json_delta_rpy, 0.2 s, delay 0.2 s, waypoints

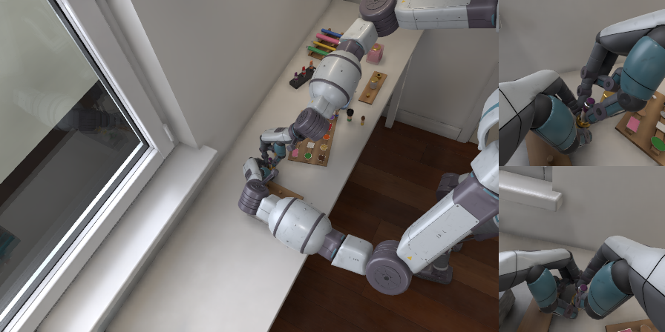R 722 223 71, 9 32 -94, 97 -26 1, 1, tips 20 42 152, 24 71 154, 9 56 79. L 723 229 19, -26 -61 -75, -92 38 1, 8, tips 22 -38 153, 24 -78 155, 9 -55 79. Base. Camera 308 856 1275, 33 -41 -85, -89 -43 -14

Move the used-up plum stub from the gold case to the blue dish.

{"right": {"position": {"x": 0.0, "y": -0.9, "z": 6.1}, "rotation": {"roll": -0.1, "pitch": 0.1, "yaw": 0.0}, "grip": 0.00, "thumb": {"thumb_x": 8.1, "thumb_y": 41.4, "thumb_z": -19.5}, "index": {"index_x": 9.4, "index_y": -43.5, "index_z": -25.5}, "middle": {"middle_x": 0.0, "middle_y": 0.0, "middle_z": 0.1}}, "left": {"position": {"x": 0.2, "y": -0.1, "z": -1.0}, "rotation": {"roll": 0.1, "pitch": 0.0, "yaw": -0.5}, "grip": 0.00, "thumb": {"thumb_x": 4.5, "thumb_y": -39.4, "thumb_z": -17.5}, "index": {"index_x": 7.4, "index_y": 40.5, "index_z": -19.5}, "middle": {"middle_x": 0.0, "middle_y": 0.0, "middle_z": -0.1}}, "base": {"forward": 0.4, "left": -0.4, "turn_left": 0.0}}
